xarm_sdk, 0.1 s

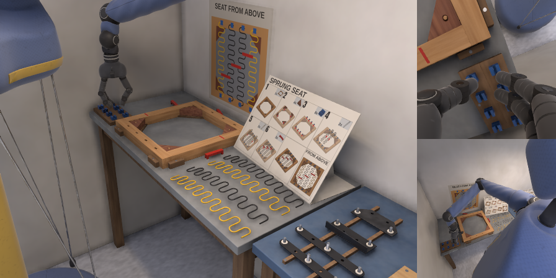R 553 55 93, 0 0 -100, -66 75 0, 26, tips 0 -25 177, 15 24 178, -15 24 178. Base. Camera -541 -1128 696, 75 49 -45, 55 -84 0
arm.set_servo_cartesian([552.6, 54.9, 93.3, -179.8, 0.1, -139.0])
arm.set_gripper_position(145)
arm.move_thumb(0.0, -24.8, 176.6)
arm.move_index(15.2, 23.7, 178.2)
arm.move_middle(-15.2, 23.6, 178.2)
base.move(0.0, 0.0, 0.0)

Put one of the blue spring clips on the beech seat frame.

arm.set_servo_cartesian([541.1, 68.0, 76.3, -180.4, 0.2, -133.5])
arm.set_gripper_position(146)
arm.move_thumb(0.0, -25.2, 176.7)
arm.move_index(15.2, 23.5, 178.2)
arm.move_middle(-15.2, 23.7, 177.5)
base.move(0.0, 0.1, 0.0)
